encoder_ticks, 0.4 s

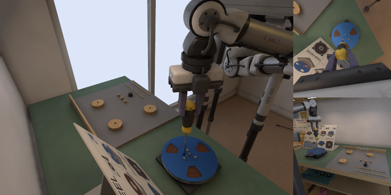R joints -49 111 71 92 66 107 83, 722 -12 244, -1 0 -100, -72 69 1, 31. Torso joints 548. Camera 1074 124 520, -66 -52 -55, -61 79 -1
1487,3316,2857,3100,2801,3265,2996,31,548

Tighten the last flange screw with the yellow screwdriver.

1467,3404,2890,3065,2728,3236,2441,22,547
